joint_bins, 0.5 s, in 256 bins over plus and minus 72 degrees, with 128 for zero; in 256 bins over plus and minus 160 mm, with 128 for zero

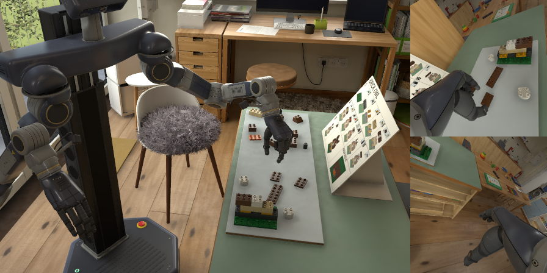R joints 99 47 -62 135 60 -100 11, 334 -329 895, 0 0 -100, 100 1 0, 96, tips 15 -12 123, 21 106 124, 4 106 125, -13 107 122, -28 104 102. L joints 63 58 -61 92 61 -78 0, 534 302 857, -2 -9 -100, -96 27 0, 26, tips 15 -18 124, 15 -75 125, 6 -43 74, -10 -40 65, -22 -39 60. Torso joints 472. Base. Camera 1083 -692 1601, -56 65 -51, 76 65 0

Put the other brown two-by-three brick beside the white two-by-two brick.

128 128 128 128 128 128 128 255 128 128 128 128 128 128 128 128 128 128 128 128 128 128 128 149 123 128 129 102 128 149 71 128 128 128 128 128 128 128 128 128 128 128 128 128 128 128 128 128 128 128
